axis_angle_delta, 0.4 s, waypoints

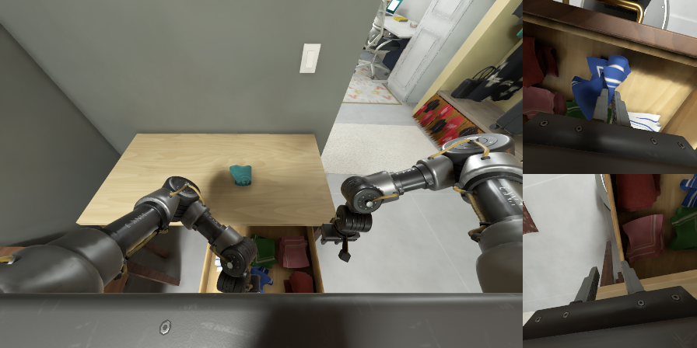R 328 -258 831, 0 0 -100, 0 100 0, 40. L 195 48 737, 4 -13 -99, 0 99 -13, 9. Base. Head 0 52. Camera 125 -1 1503, 61 0 -79, 0 -100 0

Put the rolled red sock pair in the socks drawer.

right position: 0.0 0.0 0.0
left position: 0.0 7.5 -3.0; rotation: -1.00 -0.02 -0.03 2.4; gripper: 0.6
base: 0.0 0.0 0.0
